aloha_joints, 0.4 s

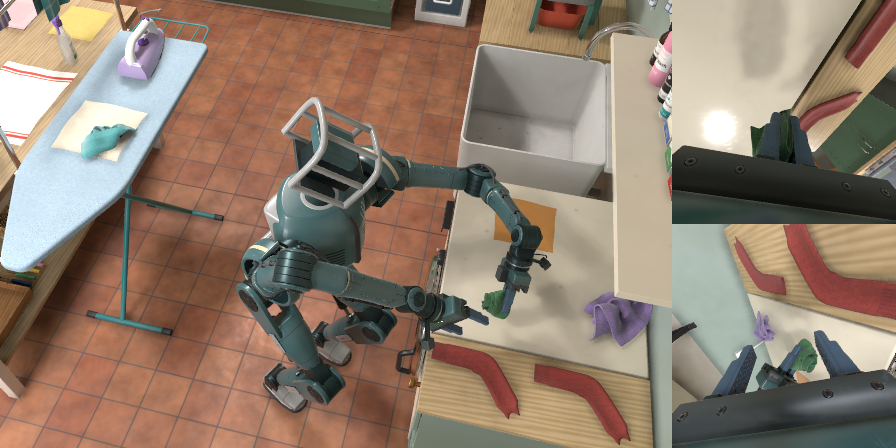R joints 152 15 -146 113 -93 6 161, 517 -18 1029, 61 50 -62, -55 -29 -78, 74. L joints 76 43 -61 90 94 -81 83, 543 148 926, 17 -50 -85, 59 -65 49, 10. Torso joints 282. Base. Camera 739 -856 2458, -37 49 -79, 79 61 0
[1.324, 0.749, -1.059, 1.563, 1.641, -1.421, 1.441, 0.09, 2.652, 0.264, -2.555, 1.970, -1.626, 0.111, 2.808, 0.67, 0.282, 0.000, 0.000, 0.000]

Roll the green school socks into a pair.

[1.249, 0.761, -1.038, 1.610, 1.581, -1.261, 1.255, 0.05, 2.576, 0.339, -2.443, 1.969, -1.817, 0.292, 2.624, 0.67, 0.282, 0.000, 0.000, 0.000]
